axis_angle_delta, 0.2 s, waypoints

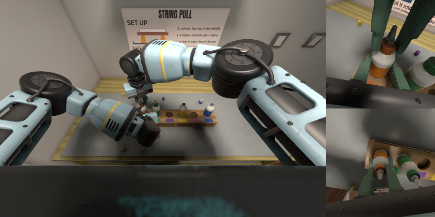R 489 106 1009, -1 1 -100, 42 -91 -1, 23. L 487 106 952, 86 25 -45, 27 -96 -1, 37. Base. Head 0 50. Camera 127 0 1407, 64 0 -77, 0 -100 0

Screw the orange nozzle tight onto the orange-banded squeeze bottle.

right position: 0.0 0.0 -0.2; rotation: -0.02 0.02 -1.00 26.5; gripper: 1.9
left position: 0.0 0.0 0.0; rotation: 0.58 0.80 -0.15 0.3; gripper: 3.2
base: 0.0 0.0 0.0
